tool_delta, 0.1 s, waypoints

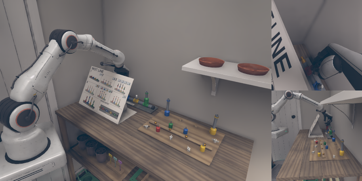R -126 526 1256, 0 100 0, 10 0 99, 8, tips 21 49 177, 34 79 179, 10 78 179, -14 57 94, -31 56 84. Base. Camera 639, 1 41 91, 100 -2 0

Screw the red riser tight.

R500499501500500504492t502518495i498495497m499494496r500500496l501501496 B500500500
